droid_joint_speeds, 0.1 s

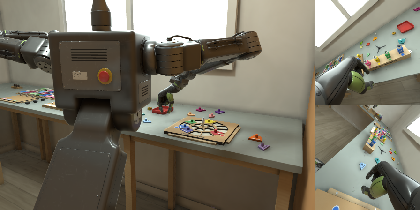R joints 102 51 -121 116 98 -30 -14, 406 -114 75, -1 2 -100, 33 94 2, 12, tips 15 28 124, 15 66 125, 6 44 74, -10 42 64, -22 40 58. L joints 42 103 -30 138 81 -63 46, 350 340 219, -1 0 -100, -100 1 1, 13, tips 15 -27 124, 15 -66 126, 6 -43 74, -10 -40 66, -21 -39 59. Torso joints 388. Base. Camera -689 -382 372, 94 26 -23, 27 -96 0

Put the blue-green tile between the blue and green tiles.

[-0.46, -0.45, 0.59, -0.14, -1.56, -0.45, 2.23, 0.87, 0.000, 0.000, 0.000, 0.000, 0.000, 0.000, 0.000, 0.000, 0.000, 0.000, 0.000, 0.000, 0.000, 0.000, 0.000, 0.00, 0.00, -0.01, 0.00, -0.01, 0.01, 0.00, 0.87, 0.000, 0.000, 0.000, 0.000, 0.000, 0.000, 0.000, 0.000, 0.000, 0.000, 0.000, 0.000, 0.000, 0.000, 0.000, 0.003, 0.000, 0.000, 0.00]
